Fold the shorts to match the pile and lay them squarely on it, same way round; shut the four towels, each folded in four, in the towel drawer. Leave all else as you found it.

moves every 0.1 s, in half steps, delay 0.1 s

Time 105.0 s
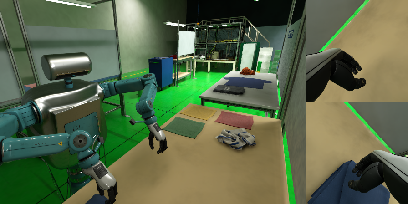C520 R455633364485598510581518444023t515528624i521565626m504566625e373571347 L500633430486598510419483557023t515472624i521434625m504434625e493566511

B486572500
B486572500
B487573499
B487572499
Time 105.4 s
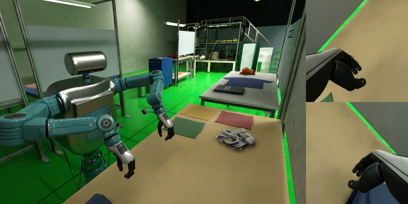C520 R467633393485598510581518444023t515528624i521565626m504566625e385571377 L512633459486598510419483557023t515472624i521434625m504434625e505566540

B487571500
B487570500
B487569499
B487567499
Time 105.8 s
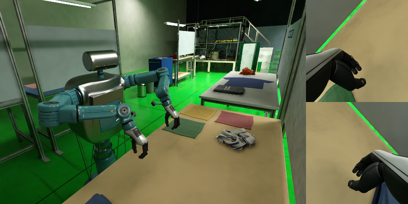C520 R479633423485598510581518443023t515528624i521565626m504566625e398571406 L524633488486598510420483557023t515472624i521434625m504434625e517566569

B488564500
B489561500
B489558500
B490555499
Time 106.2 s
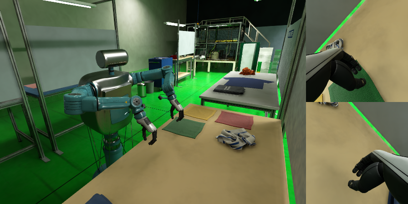C520 R490633449485598510580518443023t515528624i521565626m504566625e409571433 L535633515486598510420483557023t515472624i521434625m504434625e529566596

B491551499
B491547500
B492542500
B493538500
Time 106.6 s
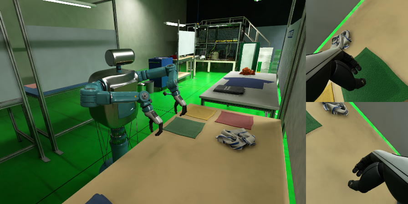C520 R499633470485598510580518443023t515528624i521565626m504566625e417571454 L544633536486598510420483557023t515472624i521434625m504434625e538566617

B494533500
B495528500
B496522500
B497517500
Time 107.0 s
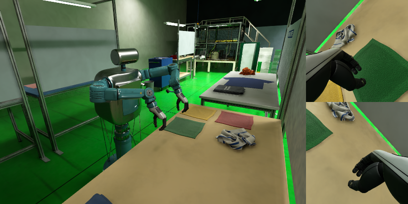C520 R505633484485598510580518443023t515528624i521565626m504566625e423571468 L550633550486598510420483557023t515472624i521434625m504434625e543566631

B497511500
B498506500
hold
hold
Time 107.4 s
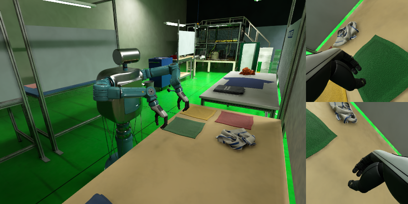C520 R506633490485598510580518443023t515528624i521565626m504566625e425571473 L552633555486598510420483557023t515472624i521434625m504434625e545566636

hold
hold
hold
E508496
E531485
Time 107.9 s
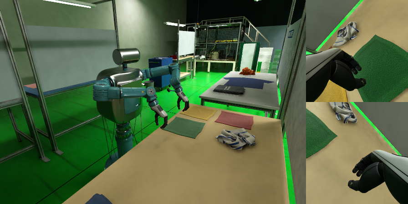C520 R506633489485598510580518443023t515528624i521565626m504566625e425571473 L552633555486598510420483557023t515472624i521434625m504434625e545566636

E558471
E575463
E569466
E545478
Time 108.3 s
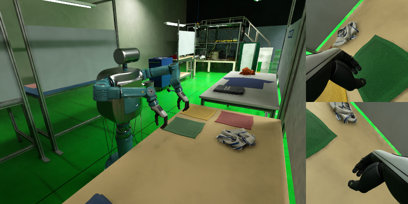C520 R506633489485598510580518443023t515528624i521565626m504566625e425571473 L552633555486598510420483557023t515472624i521434625m504434625e545566636

hold
hold
hold
hold
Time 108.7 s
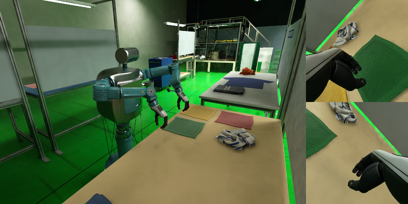C520 R506633489485598510580518443023t515528624i521565626m504566625e425571473 L552633555486598510420483557023t515472624i521434625m504434625e545566636

hold
hold
R510500509t500496500i500504500m500504500 L506502504t500505500i500496500m500495500
R521500520499500498500t500490500i500510500m500510500 L513506510499500498500t500510500i500490500m500490500
R531502529i500510500m500510500 L521510515499498496500
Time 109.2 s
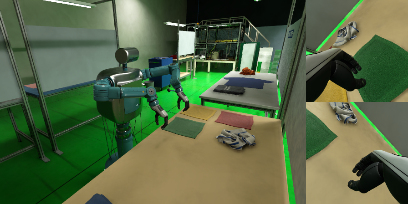C520 R508633491486599510580517443031t515524624i521570626m504570625e427571474 L553633556486599510420483557032t515477624i521430625m504429625e546566637

R535504534499498496500 L524512516497498497500
R541506538496498495500 L527514519497498497500
R547508542496498495500 L528518521496500495500
R550510545e555502525 L530520520496498495500
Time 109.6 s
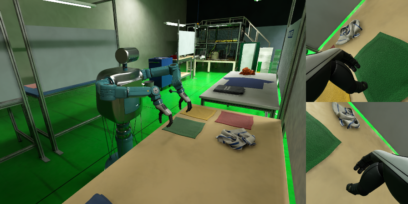C520 R516634498488599508581514444043t515518624i521576626m504576625e434571476 L558636559488599508419486556043t515482624i521424625m504424625e546568640

R550514545498498494500e554502528 L530524520498498494500
R547520544497498493500 L529526519497498493500
R547524542497498493500 L526528518495498493500
R546526540496498495500 L525532514495498493500
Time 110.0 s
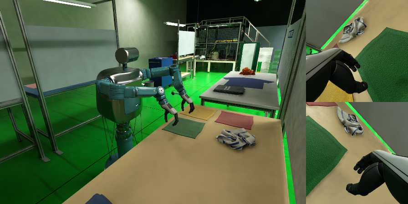C520 R527638508492600506583510445043t515518624i521576626m504576625e448573483 L565642563493600505417492556043t515482624i521424625m504424625e547572646

R546530540496498495500 L523534510495498493500
R543536537495498493500 L518536508495498493500
R539542534494498491500 L515538505495496493500e501518504
R535548529496498491500e533526530 L511540500496498495500e502518493
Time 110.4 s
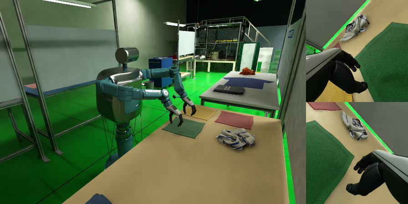C520 R536644515495600502584505445043t515518624i521576626m504576625e455577488 L569648565497600502416497554043t515482624i521424625m504424625e547576648

R530552522497498493500 L507540495498498494500
R523550515498498494500 L503536492
R514548509 L499532492
R510540504499500498500 L499526492
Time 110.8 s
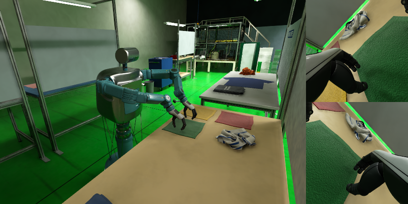C520 R541655519499600500584501446043t515518624i521576626m504576625e461583494 L570657564500600500415500553043t515482624i521424625m504424625e547580646

R507530502 L498520494
R503518501
hold
hold
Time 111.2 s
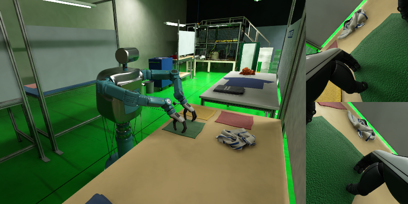C520 R543660520500600500584500446043t515518624i521576626m504576625e462588496 L570660563500600500415500553043t515482624i521424625m504424625e547583644

L502500499
hold
hold
R500502500 L500502500
R500504500 L500504500
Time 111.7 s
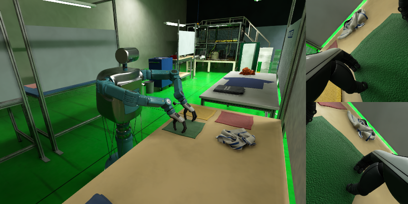C520 R543660520500600500584500446043t515518624i521576626m504576625e462588496 L570660563500600500415500553043t515482624i521424625m504424625e547583644

R500506500 L500506500
R499506498 L500508500498502501500
R499508498 L500508500
R501508497 L500508500
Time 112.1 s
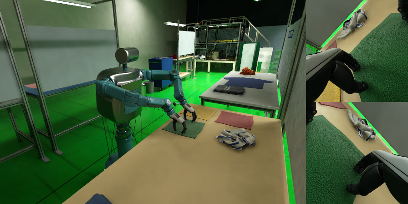C520 R543661520500600500584500446043t515518624i521576626m504576625e462589496 L570661563500600500416500554043t515482624i521424625m504424625e547583644

R500508500 L500508500
R500500500 L500500500m500499500
hold
Rt500499501
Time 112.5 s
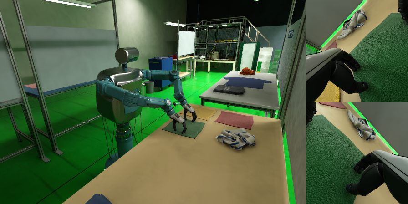C520 R543661520500600500584500446043t515518624i521576625m504576625e462589496 L570661563500600499416500554043t515482624i521424625m504424625e547584644

hold
Lm499499500
Rt500499500
Lt500501501
R499504498 L500504500
Rm500501501 Lm500499501
L500506500
R500506500 Lt501501500
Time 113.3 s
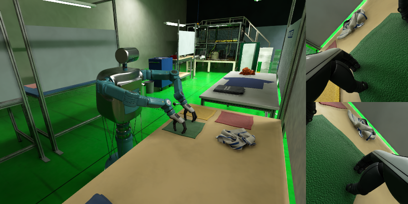C520 R543661520500600500584500446043t515518625i521576625m504576625e462589496 L570661563500600499416500554043t515482625i521424625m504424625e547584644

hold
L500508500i500500501
Rt499499499 Lm501499501
Lm501499500
Li500499500
hold
Rt500500501i500498500m500498500 Lt501498500i500503500m500501501
R500506500t500504501i500495500m500495500 Lt500494500i500506500m500505500
Ri500495500m500495500 Li500507500
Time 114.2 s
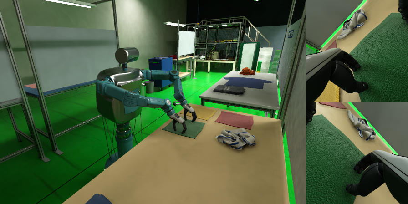C520 R543662520501600500584499446044t515517624i521576625m504576626e462589496 L570661563500600499416501554043t515482625i521425626m504424625e547584644

R500508500t500505500i500495500m500495500 Lt500494500i500507500m500506500
Rt500505500i500495500m500495500 Lt500494500i500507500m500505500
Rt500505500i500495500m500495500 Li500507499m500505500
R500506500t500505500i500494500m500495500 Lt500494499i500508499m500505500
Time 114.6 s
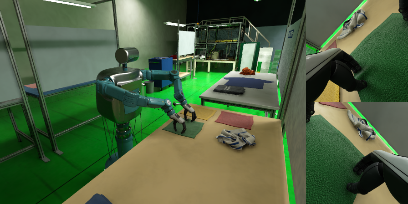C520 R543662520500600500584500446034t515521625i521570626m504570625e462589496 L570661563500600499416501554030t515477625i521433626m505431625e547584644

Rt500506500i500494500m500495500 Lt500494499i500507499m500505500
Rt500506500i500494500m500495500 Lt500494500i500505500m500505500
Rt500506500i500494500m500495500 Li500504500m500505500
Rt500506500i500494500m500495500 Lt500496500i500504500m500504500
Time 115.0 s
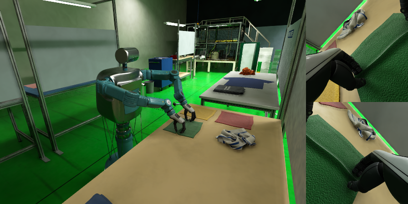C520 R543661520500600500584500446022t515526625i521563626m504563625e462589496 L570662563500600499416501554017t515471624i521441625m505438625e547584644

Rt500506499i500494499m500495500 Lt500494500i500505500m500504500
R500508500t500507499i500493499m500495500 Lt500494500i500505500m500504500
Rt500506500i500494500m500495500 Lt500494500i500505500m500504500
Rt500505500i500495500m500495500 Lt500492499i500506499m500505500
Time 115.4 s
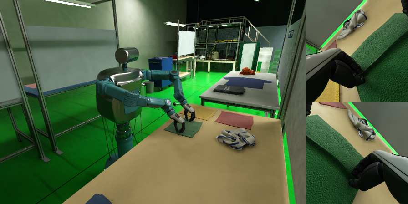C520 R543662520500600500584500446010t515532624i521556625m504557625e462589496 L570661563500600499416501554009t515467625i521445626m505442625e547584644

Rt500506500i500494500m500495500 Lt500496499i500507499m500505500
Ri500493499m500494500 Li500507498m500505500
Rt500503499m500494499 Li500502500m500506500
R497508499t500509498m500497499 Lm500506500
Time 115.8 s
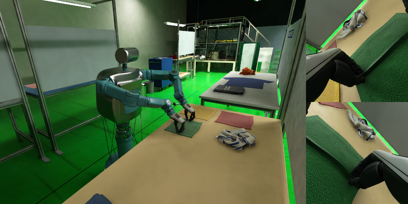C520 R543661520500600500584500446004t515533626i521552626m504553626e462589496 L570661563500600499416501554005t515467626i522449626m505447626e547584644

Rt502525492i498487495m501493496 Lt501491498i499504499m500502499
Rt504538483i497479489m501489493 Lt502476492i498514494m500506496
Rt505543478i497474486m501488493 Lt504463484i497523489m500511493
R499506498m501488493 Lt506458478i497527485m501514491
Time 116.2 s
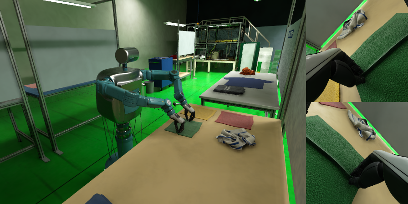C520 R543661520500600500584500446000t515534626i521550625m504549625e462589496 L570661563500600499416501554002t515466625i521449626m504449626e547584644

Rt505542478 Lm502514492
hold
L501508502i497526486
hold
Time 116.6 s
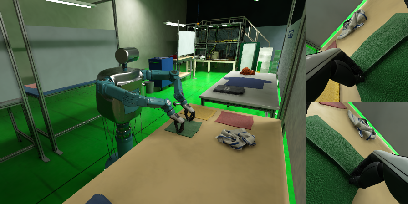C520 R543661520500600500584500446000t516536625i521550626m505549625e462589496 L570662563500600499416501554000t514464625i521451625m504449625e547584644

R501508497
hold
hold
R499506498
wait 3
R501494497498500501500 L499496503
R501480497497500499500 L498482501502498499500
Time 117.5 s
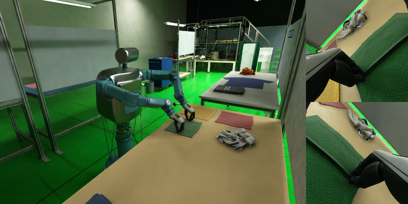C520 R543661520500600500584500446000t516536625i521550626m506549625e462589496 L570661563500600499416501554000t515464625i521451625m504449625e547584644

R502464499497500497500 L500466500501498497500
R500456500 L499456498499500496500
R499452498499500496500 L501450497497500497500
R500450496499500496500 L501450497497500497500
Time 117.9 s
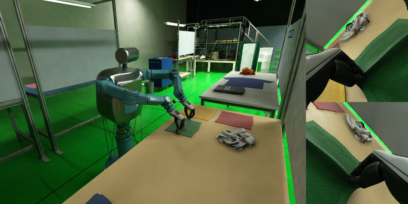C520 R543654519502600498584498446000t516536625i521550626m506549625e462586495 L570654563502600499416502553000t515464625i521451625m504449625e547581645

R500446494496500495500e494466491 L500446496498500494500e498470507
R500444494495500493500e493464492 L500446494497500493500e500468504
R499446492495500493500e489468489 L501446491495500493500
R499450486495500493500e487474488 L501448487495500493500
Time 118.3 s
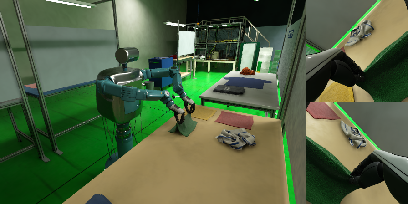C520 R543642518506600496584492446000t516536625i521550626m506549625e460580493 L570643561506600497416507553000t515464625i521451625m504449625e547575647

R497450475494500491500e480474482 L498448473494502490500
R492448462491502488500e471474475 L493450460493502488500
R487454451490502487500e465480471 L490454448492502486500
R486460443490502487500e460482469 L488460442490502487500
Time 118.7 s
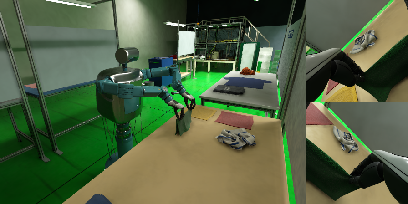C520 R542631512513599490583484446000t516536625i521550626m506549625e456574489 L570632555513599492417516554000t515464625i521451625m504449625e547571645

R483472442493502488500 L487472441491502488500
R482482445494502490500 L485482441494502490500
R480492445494502491500 L484492444494502490500
R480498445494502491500 L482498445494502491500
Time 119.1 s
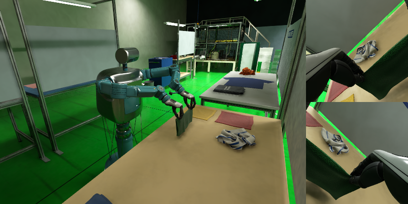C520 R539626500522596485580474447000t516536625i521550626m506549625e448572483 L567626542522597486420526554000t515464625i521451625m504449625e546570635

R479500446494502491500e461502477 L482500445494500491500e488504449
R479500446493500492500 L480500444494500491500e486502448
R478498444493500494500 L478500444494502491500e484506448
R475500443495502493500 L477500442495502493500e482510449
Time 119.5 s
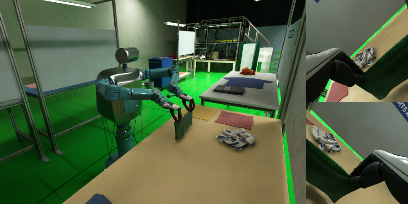C520 R535625488527594481578467447000t516536625i521550626m506549625e439572478 L564626530527595482422532553000t515464625i521451625m504449625e544571624

R475500443497502493500 L477500442496502495500e480508450
R475502443496500495500 L477500442496502495500
R474500446497500497500 L476500445496502495500
R476500451499502496500 L478502451496500495500
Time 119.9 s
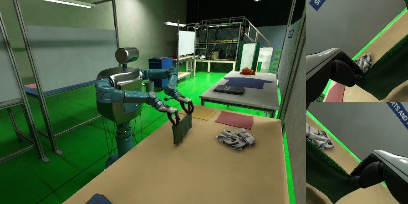C520 R530625476531592478576462448000t516536625i521550626m506549625e430574474 L559626518531593479424537553000t515464625i521451625m504449625e539573613

R479500457499502496500 L480500456
R480500461 L483500462499500496500
R485498467497500499500 L485500467
R488500475 L488500475497502499500e484500476
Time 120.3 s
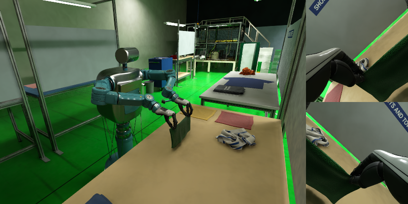C520 R525625466533592476575460447000t516536625i521550626m506549625e421575472 L555626508533592478425540553000t515464625i521451625m504449625e533576602

R492500486 L492500486
hold
R500500500
hold
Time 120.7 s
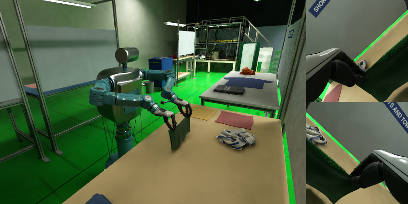C520 R524625464533591476575460448000t516536625i521550626m506549625e420575471 L554626506533592477425540553000t515464625i521451625m504449625e532576601

hold
hold
hold
hold
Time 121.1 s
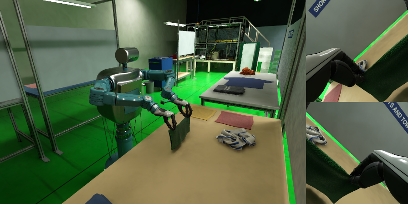C520 R524625464533591476575460448000t516536625i521550626m506549625e420575471 L554626506533592477425540553000t515464625i521451625m504449625e532576601

R494506502501500497500 L494504502
R490514506 L490510506499500498500
R486518508499500496500 L487514510499500496500
R485518510 L485518512499500496500
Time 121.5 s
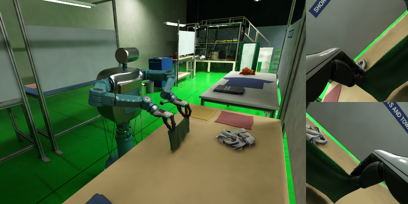C520 R523627465534591476574459447000t516536625i521550626m506549625e419577471 L552627507534591476426541553000t515464625i521451625m504449625e533576601

R481520512499500496500 L482520514497500497500
R478524515499500496500e486510497 L478522515497500497500
R474526517496500495500 L474526517499500496500
R473528519 L472530517498500494500e500512500
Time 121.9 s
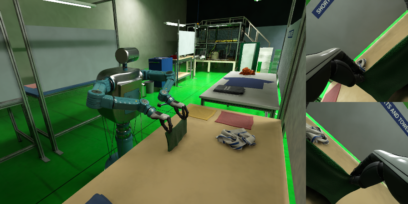C520 R519632468536590475573456448000t516536625i521550626m506549625e416579470 L548632510536590475427544552000t515464625i521451625m504449625e534578602

R471530520497500497500 L471530518496500495500e500510500
R471530518496500495500 L469528519497500497500
R471532520 L471530520499500496500
R471530520499500496500 L471530520499500496500
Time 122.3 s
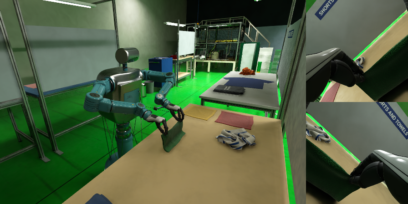C520 R513638472539588473572452449000t516536625i521550626m506549625e412584470 L542638513539588473428547551000t515464625i521451625m504449625e534581602

R469530521499500496500 L469530521499500496500
R469530521496500495500 L469528521497500497500
R469528521 L469528521497500497500
R469528521499500496500e488512503 L470528523499500496500e493516494
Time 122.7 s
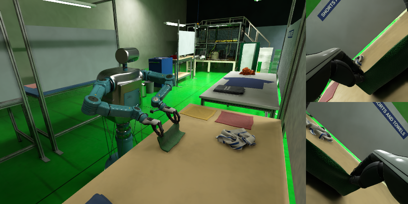C520 R506644476542586471570449450000t516536625i521550626m506549625e409588470 L536644518541586471429550550000t515464625i521451625m504449625e533586602

R469526521499500496500 L470526523499500496500e491514493
R470524523497500497500 L470524523499498496500
R468524523497500499500 L468524521499498496500e494534500
R468522523499500498500 L466522522499500496500e496542506
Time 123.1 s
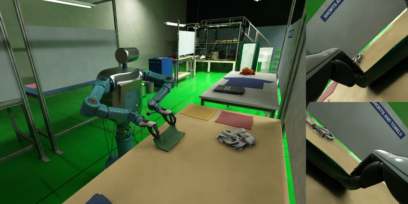C520 R500649481544585469569447451000t516536625i521550626m506549625e406591471 L529649522543585470430553549000t515464625i521451625m504449625e532590602

R466520522499500496500 L468522523
R467520524497500497500 L468520523497500497500
R467520524 L467520524
R468520523499500498500 L467518524e492530501
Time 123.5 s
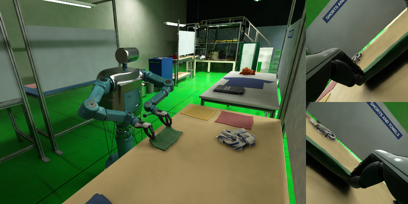C520 R493653486545583468568445452000t516536625i521550626m506549625e403595471 L522653527545583468432555548000t515464625i521451625m504449625e531597602

R469516521499500498500 L469516521499500498500e491538506
R473514519499500498500 L473514519e491534506
R477512518 L477512518499500498500e491526504
R478510515497500499500 L478510515499500498500e493524503
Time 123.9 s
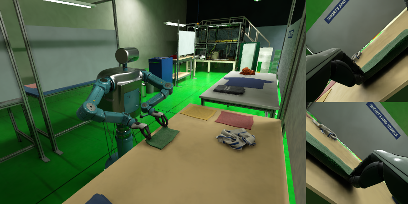C520 R487657490547582468567443452000t516536625i521550626m506549625e401598472 L516657532546583468432556548000t515464625i521451625m504449625e529604603

R481508512 L482508514499500498500e493524505
R487506510 L487506510e494522507
R492504507 L491504506
R497502503
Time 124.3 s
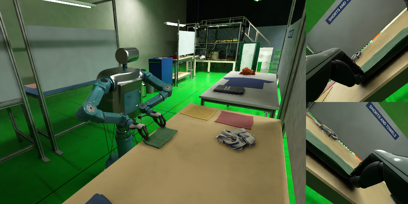C520 R483658492547582467567443453000t516536625i521550626m506549625e399599473 L513658534547582467433557547000t515464625i521451625m504449625e528609604

L500500500
hold
Rt505540479 Lt506460479
Rt503530486i498483492m499495496 Lt504470486i498516492m500507495
Rt501509495i500501498m499507499 Lt502491496i500496500m500495499
Rt500494499i500513500m499514500 Lt501506499i500490499m500487500
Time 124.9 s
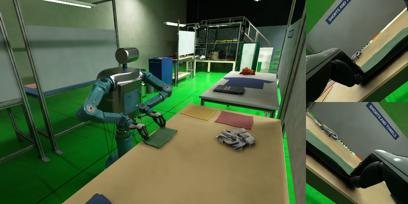C520 R483658493547582467567443453000t516536625i521551626m505549625e399600473 L513658534547582467433557547000t515464625i521451625m504448625e528609604

Rt499491500i499518501m500515501 Lt501509500i500484500m501487500
Rt499488501i499514499m500512501 Lt500510500i500484499m500489500
Rt500494500i500505499m500505500 Lt500505500i500491500m500496500
Rt500499500i500499499m500501500 Lt500501500i500499500
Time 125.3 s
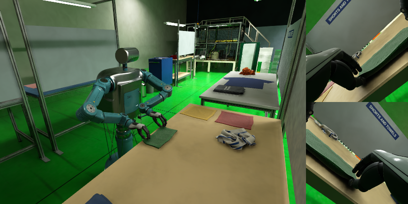C520 R483658492547582467567443453022t515529624i521567626m504565625e399600473 L513658534547582467433557547022t515471624i521435625m504434625e528609604

Rm500499500 Lm500501500
Lm500501500
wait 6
R492486501503500501500t500494500i500506500m500506500 L493486505501500502500t500506500i500493500m500493500
R484472504504500505500t500490500i500510500m500510500 L489472511502500506500t500510500i500490500m500490500
